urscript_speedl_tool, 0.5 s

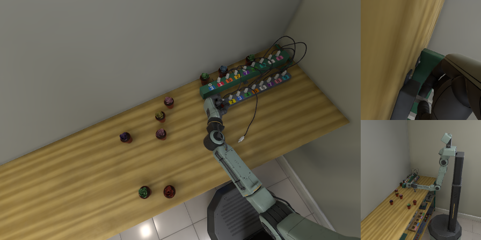R 131 801 422, 69 33 64, -68 0 73, 0, tips 17 44 128, 24 68 132, 9 54 76, -14 52 68. Base. Camera 840, -10 92 37, 99 11 0

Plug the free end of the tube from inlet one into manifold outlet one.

speedl(in_tool([-0.022, 0.004, -0.008, 0.00, 0.00, 0.00]), a=5)
rq_move(255)
set_thumb([0.000, 0.000, 0.000])
set_index([0.000, 0.000, 0.000])
set_middle([0.000, 0.000, 0.000])
set_ring([0.000, 0.000, 0.000])
set_base([0.000, 0.000, 0.000])
